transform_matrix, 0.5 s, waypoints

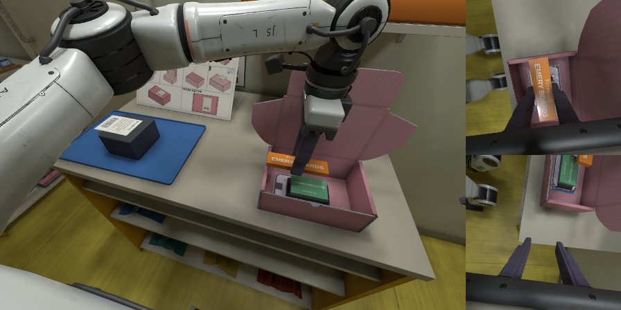R 375 -301 950, 25 17 -95, 97 0 26, 50. L 458 -36 914, -1 1 -100, 100 3 -1, 35. Base. Head 16 45. Camera 148 22 1218, 68 20 -71, 28 -96 0
right matrix: -0.042 0.966 0.253 0.375 0.985 -0.001 0.170 -0.301 0.165 0.257 -0.952 0.950; gripper: 0.050
left matrix: -0.032 0.999 -0.010 0.458 0.999 0.032 0.010 -0.036 0.010 -0.010 -1.000 0.914; gripper: 0.035
base: 0.000 0.000 0.000
head: 0.281 0.787

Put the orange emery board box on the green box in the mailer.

right matrix: -0.043 0.966 0.253 0.375 0.985 -0.001 0.172 -0.301 0.166 0.257 -0.952 0.950
left matrix: -0.023 1.000 0.001 0.460 1.000 0.023 0.003 -0.082 0.003 0.001 -1.000 0.911; gripper: 0.032
head: 0.278 0.786
